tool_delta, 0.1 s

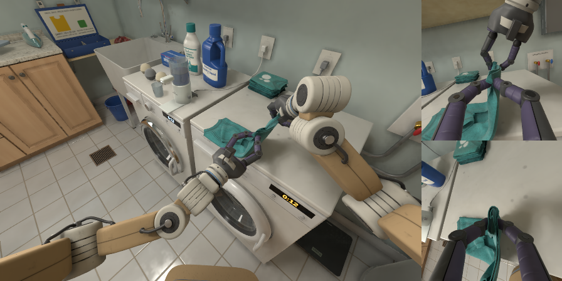R 211 338 428, 5 75 66, 71 44 -55, 1, tips 0 -8 147, 0 9 148. L 127 348 350, 69 -15 70, 72 13 -68, 0, tips 0 9 144, 0 -7 145. Base. Head 3 46. Camera 478, 0 72 70, 100 0 0

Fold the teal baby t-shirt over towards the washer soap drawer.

R501502499500500500499t500519490i500472485 L501502500500500500500t500489495i500518491 B513516500
